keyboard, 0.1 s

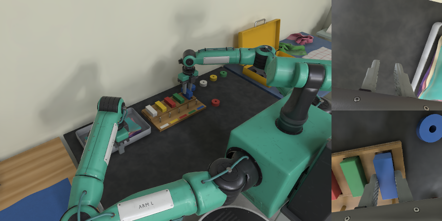R 122 833 1139, 0 100 1, 81 0 58, 27. L -182 733 625, 0 100 1, -60 -1 80, 26. Base. Camera 1748, 0 65 76, 100 0 0

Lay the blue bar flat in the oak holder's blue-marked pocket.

R> f2 x6
